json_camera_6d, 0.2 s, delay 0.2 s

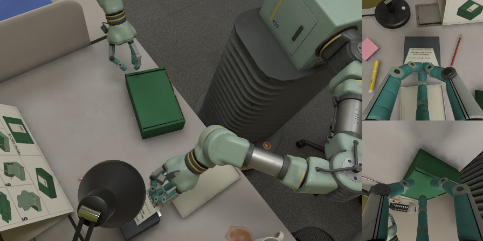R -172 -194 955, 17 76 62, 93 -33 14, 35, tips 0 -26 147, 22 13 147, -22 13 147. L -68 195 740, -65 59 48, -72 -68 -14, 0, tips 0 6 147, 6 -3 146, -7 -5 147. Base. Camera 1660, 13 -43 -89
{"right": {"position": [-0.172, -0.194, 0.955], "rotation": [-0.316, -0.557, 0.768, 0.933, -0.330, 0.144], "gripper": 0.035, "thumb": [0.000, -0.026, 0.147], "index": [0.022, 0.013, 0.147], "middle": [-0.022, 0.013, 0.147]}, "left": {"position": [-0.068, 0.195, 0.740], "rotation": [-0.243, 0.431, -0.869, -0.719, -0.681, -0.137], "gripper": 0.000, "thumb": [0.000, 0.006, 0.147], "index": [0.006, -0.003, 0.146], "middle": [-0.007, -0.005, 0.147]}, "base": [0.000, 0.000, 0.000]}

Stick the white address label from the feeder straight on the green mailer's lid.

{"right": {"position": [-0.172, -0.194, 0.955], "rotation": [-0.316, -0.557, 0.768, 0.933, -0.330, 0.144], "gripper": 0.036, "thumb": [0.000, -0.026, 0.147], "index": [0.022, 0.013, 0.147], "middle": [-0.022, 0.013, 0.147]}, "left": {"position": [-0.054, 0.116, 0.728], "rotation": [-0.284, 0.435, -0.854, -0.715, -0.690, -0.114], "gripper": 0.000, "thumb": [0.000, -0.006, 0.140], "index": [-0.007, 0.004, 0.138], "middle": [0.008, 0.005, 0.137]}, "base": [0.000, 0.000, 0.000]}
